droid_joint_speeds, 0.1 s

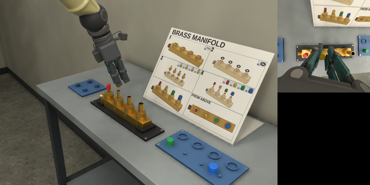R joints 163 9 1 120 -32 -27 43, 684 -291 140, 33 -11 -94, -33 -94 0, 18. Torso joints 527. Camera 125 -1006 537, 60 66 -45, 74 -67 0

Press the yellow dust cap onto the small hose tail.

[-0.05, -0.02, -0.02, 0.02, -0.01, 0.08, 0.01, 0.91, -0.001]
